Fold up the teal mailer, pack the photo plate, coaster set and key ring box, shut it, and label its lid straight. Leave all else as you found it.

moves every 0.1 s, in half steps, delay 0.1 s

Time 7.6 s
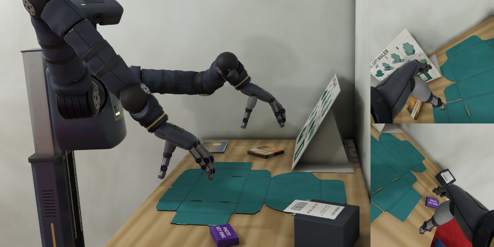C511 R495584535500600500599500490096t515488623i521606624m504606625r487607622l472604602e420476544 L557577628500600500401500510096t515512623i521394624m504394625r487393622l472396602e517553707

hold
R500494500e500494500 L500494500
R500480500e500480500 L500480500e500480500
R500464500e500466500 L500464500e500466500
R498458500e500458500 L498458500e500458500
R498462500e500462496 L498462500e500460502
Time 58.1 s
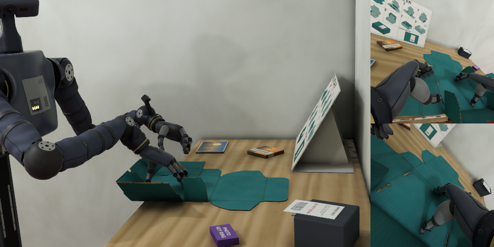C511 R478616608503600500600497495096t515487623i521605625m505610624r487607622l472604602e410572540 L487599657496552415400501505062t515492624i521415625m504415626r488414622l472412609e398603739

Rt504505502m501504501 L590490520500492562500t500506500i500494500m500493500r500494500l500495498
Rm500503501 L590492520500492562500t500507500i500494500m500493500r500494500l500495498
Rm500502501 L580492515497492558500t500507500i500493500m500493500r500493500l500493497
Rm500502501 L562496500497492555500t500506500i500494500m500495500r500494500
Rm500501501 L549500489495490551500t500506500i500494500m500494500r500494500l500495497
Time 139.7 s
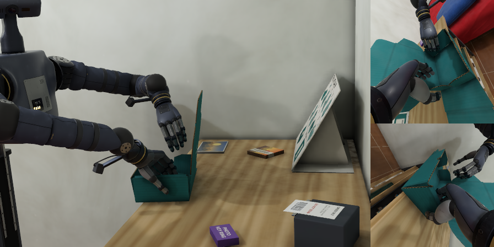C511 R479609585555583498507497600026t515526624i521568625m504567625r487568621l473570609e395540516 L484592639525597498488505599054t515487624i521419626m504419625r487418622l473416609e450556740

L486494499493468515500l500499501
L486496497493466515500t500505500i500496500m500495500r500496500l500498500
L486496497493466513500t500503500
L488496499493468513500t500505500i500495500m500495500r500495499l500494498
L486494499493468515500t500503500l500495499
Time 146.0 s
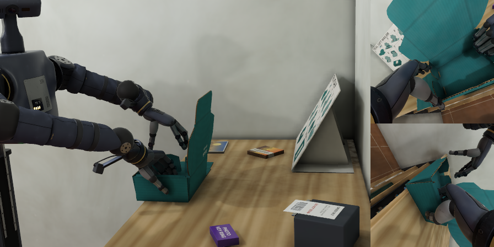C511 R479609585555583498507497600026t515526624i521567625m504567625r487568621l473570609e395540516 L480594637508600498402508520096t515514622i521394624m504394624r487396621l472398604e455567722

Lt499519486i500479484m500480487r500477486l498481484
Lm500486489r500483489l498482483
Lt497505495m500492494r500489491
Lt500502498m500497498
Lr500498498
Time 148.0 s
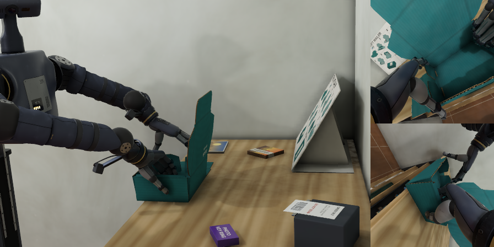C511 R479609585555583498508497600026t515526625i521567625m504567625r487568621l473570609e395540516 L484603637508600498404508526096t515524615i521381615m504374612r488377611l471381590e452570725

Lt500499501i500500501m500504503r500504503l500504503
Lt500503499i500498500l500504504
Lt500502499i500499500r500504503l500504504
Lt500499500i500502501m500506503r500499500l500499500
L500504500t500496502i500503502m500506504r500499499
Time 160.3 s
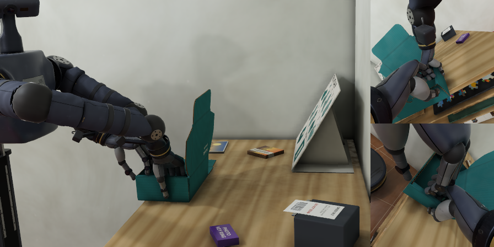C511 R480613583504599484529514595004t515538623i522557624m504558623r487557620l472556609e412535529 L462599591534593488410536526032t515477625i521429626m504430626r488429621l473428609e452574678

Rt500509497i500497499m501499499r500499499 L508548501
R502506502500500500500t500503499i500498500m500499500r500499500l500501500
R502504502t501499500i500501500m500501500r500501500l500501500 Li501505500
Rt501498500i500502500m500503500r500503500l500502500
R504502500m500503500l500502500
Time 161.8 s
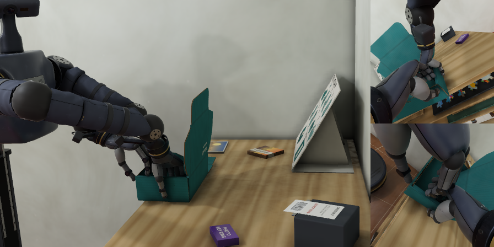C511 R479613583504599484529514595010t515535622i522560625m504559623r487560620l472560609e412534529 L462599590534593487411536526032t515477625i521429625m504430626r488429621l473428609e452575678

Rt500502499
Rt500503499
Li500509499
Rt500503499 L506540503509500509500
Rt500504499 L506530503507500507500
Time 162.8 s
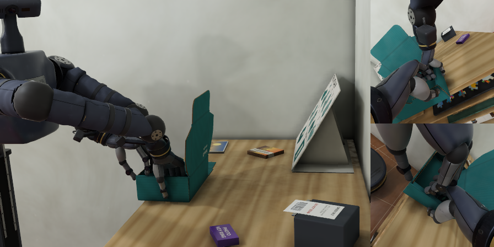C511 R480614583503599484529514595008t516537621i522560625m504559623r487561620l472560609e412533529 L462599591534593487410536526031t515477625i521434625m504428626r488429621l473426609e453575678

R498498500t500494502i500505501m500507502r500505501l500508500 L493458533510500519500t500501500m500500499r500499500l500499500e515478511
Rt500491503i499505501m500507502r500505501l500507500 L504462560510504519500t500508500i500486501m500492500r500492500l500492500e520478542
R498498502t500492503i499504500m500504501r501504500 L518474583507506513500t500501500i500494500m500499500r499500500l499500500e521486578
Rt500492502i500505500m500504500r501505500l500504500 L529484598505508512500t500508500i500489500m500492500r500492500l500493500
R498498502 L535486601505510510500t500501500i500498500m500500499r500499500l500499500
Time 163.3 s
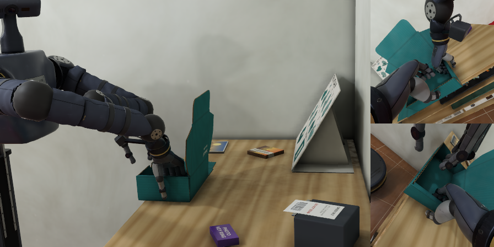C511 R480613583503599484529514595026t515527624i521567625m504568625r487568621l472570609e412533528 L463590606521598493407522531044t515483625i521425626m504423625r487423622l472421609e456571688

Ri500502500 L536486603505510510500t500509500i500491500m500492500r500491500l500492500
L533486599503510510500t500510500i500490500m500490500r500490500l501493500e493478619
L520492568503506506500e494480583
L509498527l500496499
hold
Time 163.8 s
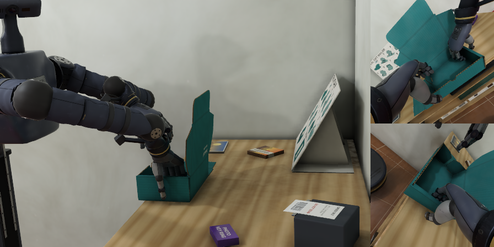C511 R480613584503599484529514595032t515523625i521570625m504571625r488571621l472572609e412533528 L470587629513599494409514538068t515495625i521412626m504411625r487411622l473412609e456567717

hold
L500500498
hold
R498500502
R496498502 L498500500
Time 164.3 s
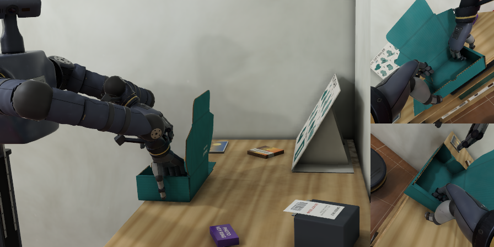C511 R480613583503599484529514595032t515523625i521570625m504571625r488571621l472572609e412533528 L471587629513599495409514538070t515496625i521411626m504411625r487410622l472409608e456567717

R494496503
hold
hold
hold
Le492518497
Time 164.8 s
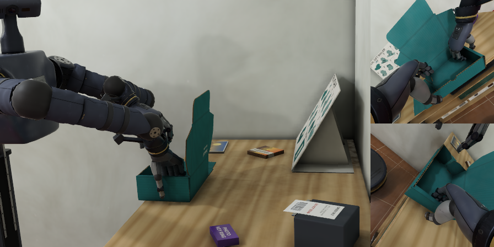C511 R479612584503599484529514595032t515523625i521570625m504571625r488571621l472572609e411532528 L470587629513599495409514538070t515496625i521411626m504411625r487410622l472409608e456567717

Le479546488
Le470566479
Le463570473
Le459568470
Le457564466
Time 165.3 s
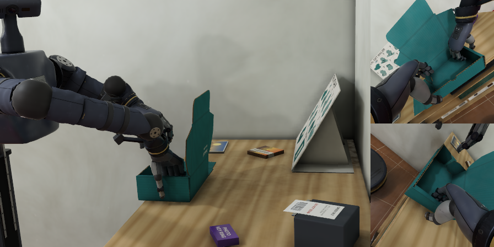C511 R479612584503599484529514595032t515523625i521570625m504571625r488571621l472572609e411532528 L470587629513599494409514538070t515496625i521411626m504411625r487410622l472409608e450579713

Le454562462
Le458552464
hold
hold
L500500500500500500500
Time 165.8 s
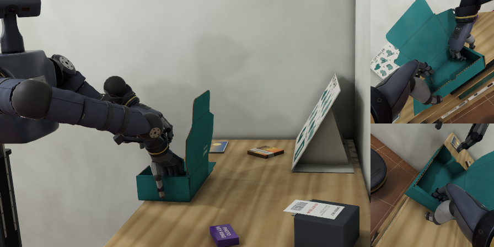C511 R479612584503599484529514595032t515523625i521570625m504571625r488571621l472572609e411532528 L470587629513599495409514538070t515496625i521411626m504411625r487410622l472409608e440593705

hold
hold
R500472500t500499500i500502500m500501500r500501500l501502500 L503498532479490510500t500501500i500498500m500499500r500499500l500499500
R498446500t500497500i500503500m500503500r500503500l501504500 L510500563456480522500t500502500i500497500m500498500r500498500l500498499
R494432503502500502500i500503500l500503500 L511502577446476527500
R486434503505498506500t500497500i500503500m500503500r500503500l500503500e487470491 L509500577446474525500t500502500m500498501r500498500l500498499
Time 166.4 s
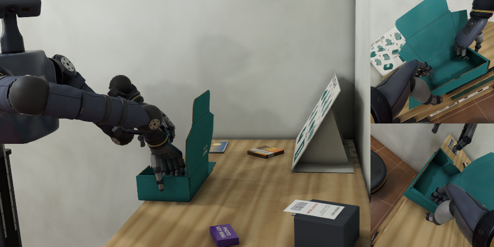C511 R478605584503599485529514595036t515522625i521572625m504572625r488573621l473575609e410529527 L471587636504597474404511527073t515497625i521409626m504409625r487409622l473408608e434596712

R482434500507498507500t500497500i500503500m500502500r500503500l500503500 L509504574448476525500m500498501e403536563
R484440501509500509500t500497500i500503500m500503500r500503500l500503500 L509508574448478523500m500499500
R507470528511500507500t500497500 L508516582443482513500l500501500
R529504554510500501500t500497500i500503500m500503500r500503500l500503500 L506524590440484505500
R536524561508500499500t500497500m500503500 L500536592446486503500l500501501e344512532
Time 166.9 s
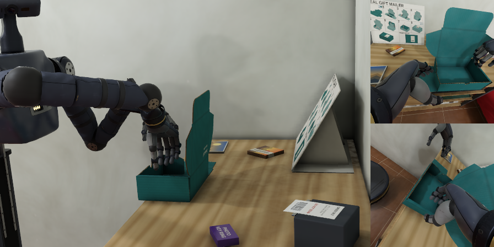C511 R477592588498600492527508596044t515517625i521576625m504576625r488577621l472579609e408524526 L473589656497571429400500505075t515498625i521408626m504408625r487407622l473407607e406605730

R533534549506500497500t500497500i500503500m500503500r500503500l500503500 L490544587456488500500e359502515
R521550528506500497500e524526524 L471554575474492500500e373488514
R509562509t500498500i500502500r500502500l500502500 L452564565488496499500l500499500e385476515
R506568501502500498500m500501500l500501500 L443570561e394472510
R504566498502500498500 L447568557496500500500
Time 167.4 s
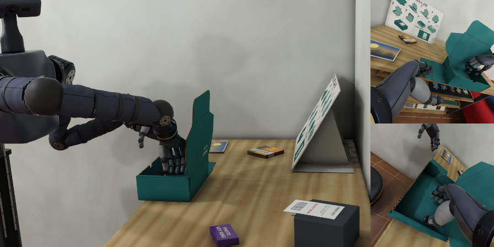C511 R483604597499600497528503596051t515514625i521580625m504580625r488581621l472583609e417532533 L466602677502548412400500497075t515498625i521408626m504408625r487407622l473407608e368604737

R502548498 L467542535
R502530500
R502522500
R498520500
R490512503 L500500500
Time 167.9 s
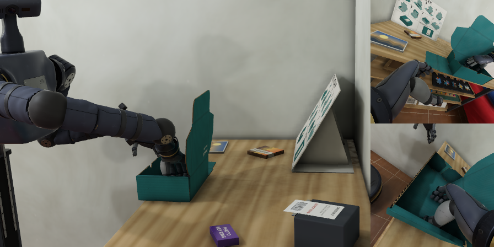C511 R484615597500600498528502596051t515514625i521580625m504580625r488581621l472583609e417540535 L460609683502547412400500497075t515498625i521408626m504408625r487407622l473407608e356600737

R482510504500498500500
R478510504
R476508504498496502500
R474508504
R476510506498496502500
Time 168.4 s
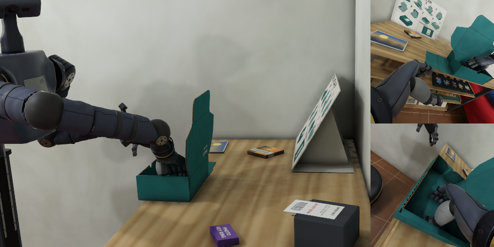C511 R480615598501600499526501596052t515513625i520580625m504580625r488581621l472583609e416540533 L460609683502547412400500497075t515498625i521408626m504408625r487407622l473407608e356600737

R484516503e500498500
R490522501i502501501m501501501
R492530499
R492536499i502502501
hold
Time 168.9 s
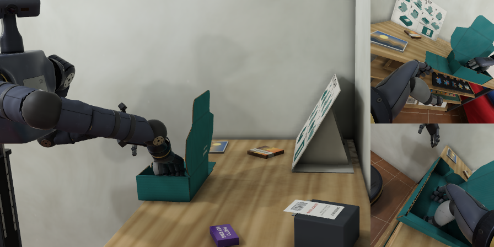C511 R479615599501600500526500597052t515512625i521579625m504579625r488581621l472583609e415539532 L460609683502547412400500498075t515498625i521408626m504408625r487407622l473407608e357600737

R492536497i502503501
Rt500502500i502504501
Rm499503501
hold
Ri502505501
L506502497
L508504497
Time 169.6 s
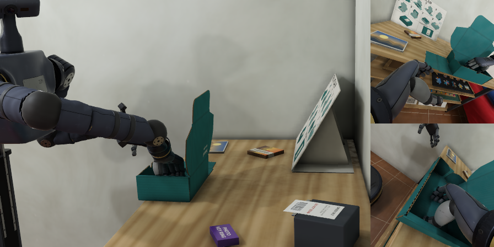C511 R479615599501600500526500597052t515512624i521579625m504580625r488581621l472583609e415540532 L459609683502547412400500497075t515498625i521408626m504408625r487407622l473407608e356600737

Rt500502499
Ri502506500m499503500
Rt500503499
Rt500503500
R492532497i502507501 L504500498
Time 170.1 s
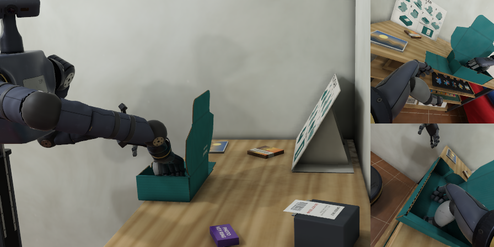C511 R479615599501600500526500597052t515512624i521579625m504580625r488581621l472583609e415540532 L460609683502547412400500497075t515498625i521408626m504408625r487407622l473407608e357600737

R494520499498498502500m500503501
R496508500t500504500
R498496502500500500500i502507501
R495488511500500504500t500501500m500502501
R488486525503500516500t500498500i500500501m500500501
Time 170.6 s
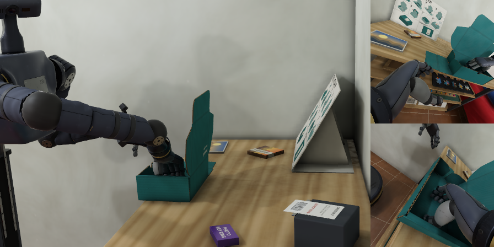C511 R478615600501600500526500597053t515516624i523585626m504583626r488581621l472583609e415539532 L461609683502547412400500497075t515498625i521408626m504408625r487407622l473407608e357600737

R482492540504502526500i498495500m500498500e522498526
R480500546505502532500e529502535
R480502542505502530500i499496499m500498499e525506532
R477502530504502518500e511504515
R475500516
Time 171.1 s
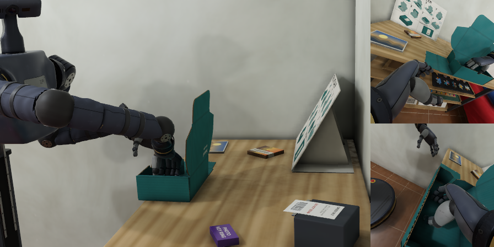C511 R473613610478597504527502596051t515514624i521580626m504581625r488581621l472583609e420540538 L461609683502547412400500497075t515498625i521408626m504408625r487407622l473407608e357600737

R475500508
R476500506
R478500506
R480500506
R479500508
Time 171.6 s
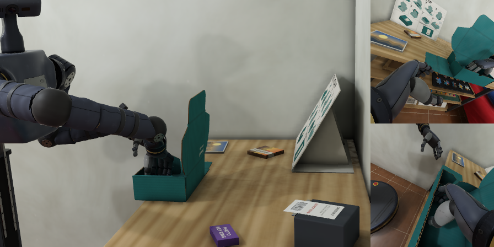C511 R466613612477597505528502596051t515514624i521580625m504580625r488581621l472583609e419539537 L461609683502547412400500497075t515498625i521408626m504408625r487407622l473407608e357600737

R490500497500498496500
R518498472497498486500
R542494452494500478500e486486483
R551494443492500475500e489486485
R548498449492498477500e489494487 Le500498500
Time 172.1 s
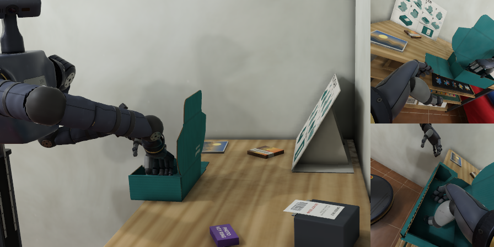C511 R470612606488599502527502596051t515514624i521580625m504580625r488581621l472583609e417537534 L460609683502547412400500497075t515498625i521408626m504408625r487407622l473407608e357600737

R533506465494498482500e495502494
R518516480497500490500
R507524491
R504524498500500498500
R498530500
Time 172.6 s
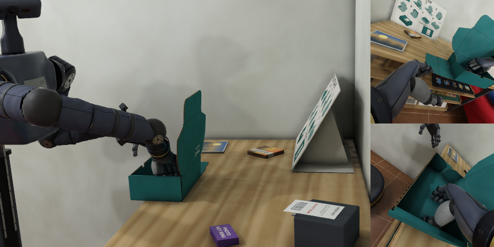C511 R477615599500600498527502596050t515514624i522579625m504579625r488581621l472583609e415538532 L460609683502547412400500497075t515498625i521408626m504408625r487407622l473407608e357601738

R498536496
R498536496i499503501m500503501
Rt500499501i499504501
hold
Ri499505501m500504501
Ri499506501 L506514497498500500500
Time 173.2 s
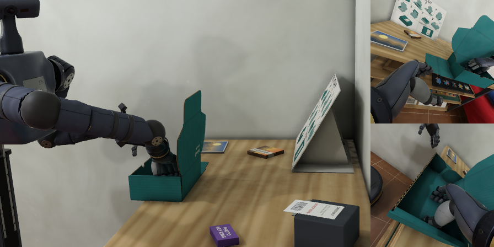C511 R478615600501600500527500596049t515514624i521578625m504579625r488581621l472583609e415539532 L460609683502547412400500497075t515498625i521408626m504408625r487407622l473407608e357601738

L510542495492500501500
Ri499507501m500504501 L513566493486502501500
Rm500504501 L515574493484502501500
Ri499508502m500505502 L521566490486502499500
L531544483488502501500
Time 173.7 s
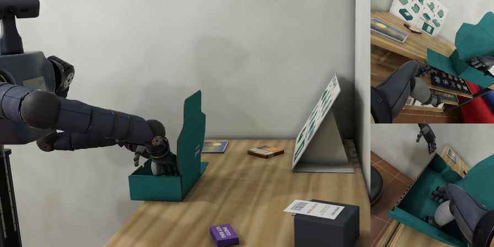C511 R478615600501600499527500596050t515514624i521578625m504579625r488581621l472583609e415539532 L461620682501538408400500499075t515498625i521408626m504408625r487407622l473407608e358604732

Ri499509501 L538522478492500501500
L542510476496500500500
Rt500498500i499510500 L538498480496500500500
Rt500497500 L525476490
Ri498511500 L512458497502500500500
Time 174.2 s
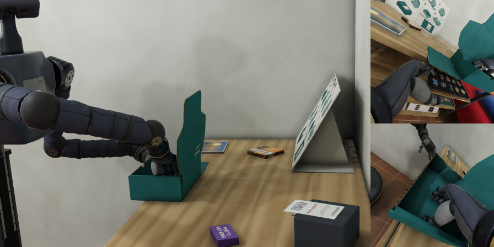C511 R477615599501600500527500596050t515514624i521578626m504581626r488581621l472583609e415539532 L470626676500531405400500500075t515498625i521408626m504408625r487407622l473407608e367609727

Rm500504501 L504448496506506495500
L503444494507512489500i500499500
Ri499511501 L507440491509516485500
Rt500496501 L507448487510518481500
Ri499511501 L508464483508518475500i500499499
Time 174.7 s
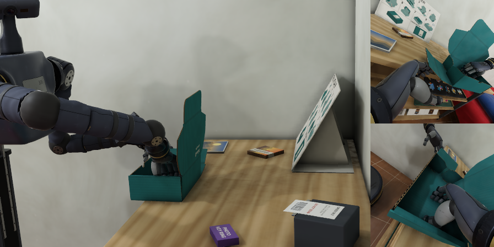C511 R477615599501600500526500596051t515514624i520579625m504581625r488581621l472583609e415539532 L470611675496536407401507507076t515498625i521408626m504408625r487407622l473407608e371607734

Ri500512500 L508478481505520471500i501499499
L508484481505520469500
Rm500502500 L508484481505520469500
Rt500495500 L508484479503520470500
Ri500513500 L508486479505520469500
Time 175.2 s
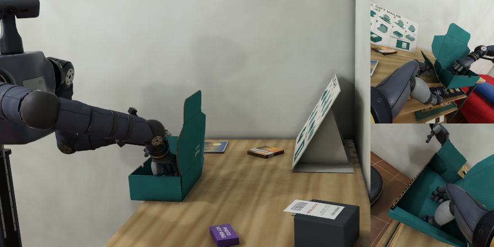C511 R478615599501600500527500596051t515514625i521579626m504582625r488581621l472583609e415539532 L471604671490544411409532526076t515498625i521408625m504408625r487407622l473407608e378608734

L510490481507520471500
Rt499495500m500501501 L514494483508522473500
L517496484508524473500i501500501
Rt499494500 L516496482510522473500
Ri500514499 L516496482510522473500
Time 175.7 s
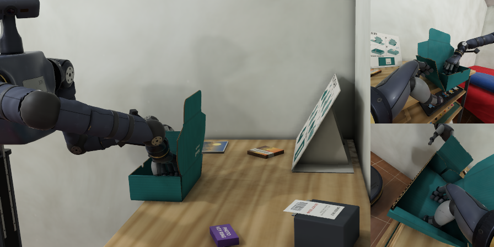C511 R478615599501600500527500596051t515514625i521579625m504582625r488581621l472583609e415539532 L472601666486552416429553546076t515498625i521408625m504408625r487407622l473407608e389608732

Rm499500500 L514498483510522473500i500499500
L514496483510522473500
Rt500501500i500499500 L514496483510522473500
R495536490t500511499i500490500m500499500 L516496480510524473500
Rt501520497i500485500m500496500 L516496480510524475500
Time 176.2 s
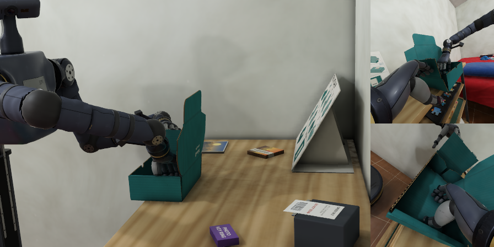C511 R478615600501600499527501596058t515512624i521590625m504580624r488581621l472583609e415539532 L475599663485564424456564563076t515498625i521408626m504408625r487407622l473407608e401607732

Rt501524496i500482500m500494500 L520494480512524477500
Rt501522497m500495500 L520492480514526479500i500499499
Rt501506499i500484500 L520492478514526479500
Rt499480503i500493501m500505501 L520492478512526479500
R495534486i500492501 L520490478512526477500i500498500
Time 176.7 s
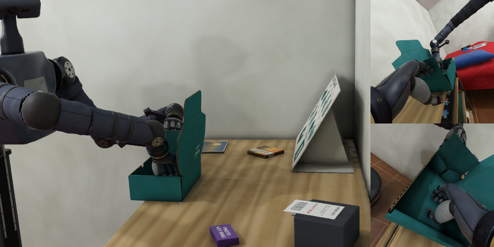C511 R478615601501600501527498596032t516534621i521586625m504576624r488581621l472583609e415540532 L479598658483575436488563577075t515498625i521409625m504408625r487407622l473407608e417602729

Rt499481503i500491501m500506502 L518490476516526478500
Rt499481502i500489500m500505501 L516490472520522482500
Rt499481502i500489500 L515488468524518482500i499501500r500501500l500499500
Rt498480501i500488500 L515488463529516483500t500495500i499504500m500502500
Rt498480501i500487500 L510490459531512485500t501488501i499507501m500503500r500502500l500501500
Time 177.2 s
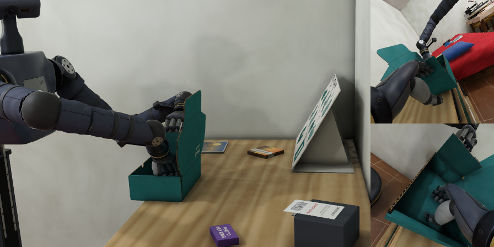C511 R478615601501600501527499596046t516522623i521585625m504580625r488581621l472583609e415540532 L483595653486587453517549586075t515498625i521409625m504408625r487408622l473407608e432594725

Rt499483500 L504496455533506487500t501480499i500511500m500505499
Rt499488500i500490499 L500506454533500491500t501486499m500504500r500503500l500502501
Rt500494500 L498516456531500491500t499508499i500496499m500498500
R495536490t500500501m499501501 L499524462528498493500t499512500i500494500m500498501r500502500l500503501
Rt500503500 L497530466520494496500i500493500
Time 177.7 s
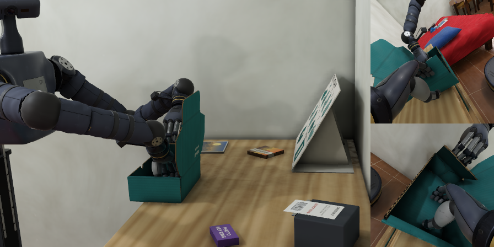C511 R478615600501600501527499596063t514502624i521579625m504582625r488581621l472583609e415540532 L483594643495598482527519594050t516483624i521420625m504416624r487412621l473408608e443587718

Rt500506500i500494500 L495532470510490499500t500501500i500497500m499501501r500504500l499501500
Rt500508500 L494536478498484502500l499501500
Rt501510500 L495532486492482505500i500502500r500502500l500502500
Rt501511500i501493500m500500501 L499520494494488503500t500499500m500500501
Rt501513500
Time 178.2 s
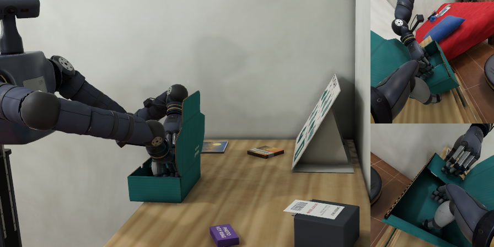C511 R478615600502600500527499596062t514504624i521580625m504582625r488581621l472583609e415540532 L481601637497599487517513598061t515491624i521415625m503416625r487416621l472412609e441590716

Rt501513500
Rt501513500m499499502 L504504498500500502500
Rt501513499i500493500m499498501 L507510493502500502500t500499500i500501500m500501500r500502500l500503500
Rt501513499 L518520482506502499500t500492500i500505500m500503499
Rt501511499m499498501 L526526476510502499500t501482498i500509500m500505499r500504500l500504500
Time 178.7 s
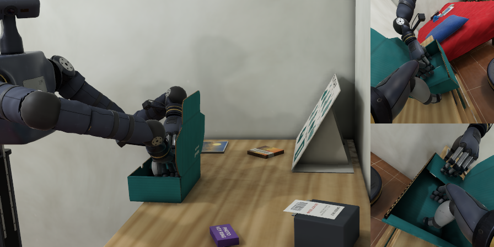C511 R478615600502600500527499596054t515511624i521580625m504582625r488581621l472583609e415540532 L481602637497599486515514598060t515491624i521416625m504416626r488416621l473414609e440591717

Ri501495500m499498501 L524524482512502499500t501490499i500505500m500503499r500505500l500504500
Rt501505500 L521522490510502499500t500501500i500499500m500501500
Rt500504500 L519520492508504497500t499497500i500503500m500505500r500507500l500507500
Rt500503501m499497501 L518518494510504497500
Rt500502501i501496501 L518518496510502497500r500501500
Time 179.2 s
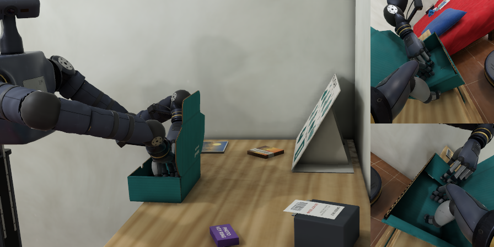C511 R478615600502600500527499596048t515517624i521579625m504581625r488581621l472583609e415540532 L486607633498600495518506598046t516482624i521421625m504419625r488422622l473421609e444589711

Rt500501501 L518516498506502497500t500495499i500503499m500503500r500501500l500503500
Rt500500501i500497500 L516514503496504498500t500495499i500503499m500503500
Rt500499500 L512512505488506499500i500503500m500503500l499502500
Rt500498500m500497500 L511512509484506499500t500497500i500504500m500503500l499502500
Rt500497500i500498500 L511512509482506500500m500503500r500501500l500502500
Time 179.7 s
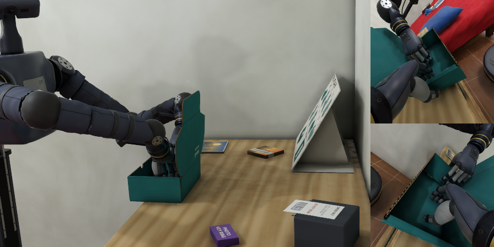C511 R478615600502600500527500596047t515518625i521578626m504581626r488581621l472583609e415539532 L488610634501600494522505597037t516477623i521425625m504424625r488425622l473427609e444588711

Rt500497500i500499500 L513512509482506500500t500498500m500503500l500502500
Rt500496500 L513512509484506499500t500498500i499504500m500504500l500502500
Ri500500499m500497500 L511510507488504499500t500497500i499505500r500501500
Rt500495500i500501500 L508506503494502501500t500495499i500506499m500504499l500502500
Rt500494500 Lt500494499i500507499m500504499r500501500l500502500
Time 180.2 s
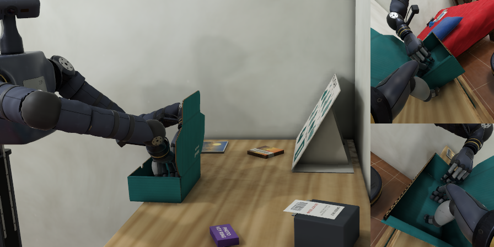C511 R478615600502600500527500596047t515517624i521578625m504580625r488581621l472583609e415540532 L490612636501598479527520594031t516473623i521428625m504427625r488426622l472430609e441591714

L504504498500500500500t500494499i500507499m500505499r500501500l500502500
Rt500493501i500502501 Lt500494499i500508499r500502500l500502500
Rt500492501 Lt500494498i500508498m500505499l500502500
Rm501497500 L506504501t501492498i500509498m500505499r500502500l500502500
Rt500491501i500503501 L506506501t501492498i499510498m500506499r500502500l500502500
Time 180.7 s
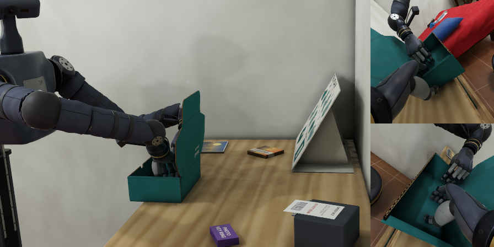C511 R478615600502600500527500596048t515517624i521578625m504580625r488581621l472583609e415540532 L490612636501598478528521594022t516468623i521430625m504430625r488428622l472432609e441591714

Rt500490501 Lt501491498
Rt500489501i500503501 Lt501489497i499511498m500506499r500502500
Ri500503500m500501500 L506506501t501488496i500512497m500507498r500502500
Rt500488500m500502500 L506506503t501486495i500513497r500502499
Ri500504500 L506506501506500499500t501485495m500508498r500503499
